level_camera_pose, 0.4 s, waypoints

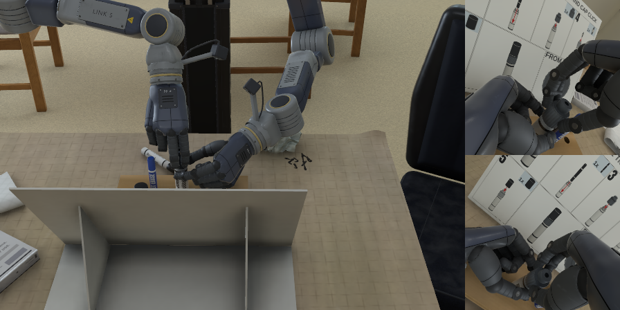R -104 696 922, 0 100 1, 9 0 -100, 19, tips 16 30 124, 24 65 125, 6 64 125, -10 42 56, -22 42 51. L -102 729 921, -95 31 2, 2 -1 100, 9, tips 15 -29 124, 15 -63 126, 6 -44 68, -10 -42 60, -22 -40 55. Base. Camera 1691, 0 60 80, 100 1 0
R474674480500600501509500400019t500500500i500500500m500500500r500500500l500500500 L475682480405531502502499600009t500500500i500500500m500500500r500500500l500500500 B500500500

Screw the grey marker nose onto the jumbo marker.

R474674480500600500426500433004t502517495i498491498m500492497r500501499 L475682480405531502501499600000t500494499i501509498m500500499l501499499
